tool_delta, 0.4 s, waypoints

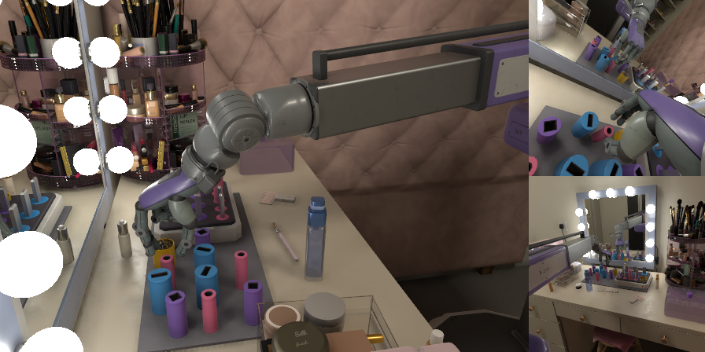R -150 358 556, 0 100 0, -99 0 17, 30, tips 15 25 122, 24 71 123, 7 70 123, -8 31 78, -19 32 71. Camera 447, 0 40 92, 100 0 0

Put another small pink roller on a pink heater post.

R500501517500500500490t500505500i500496500m500495500r500500500l500500500
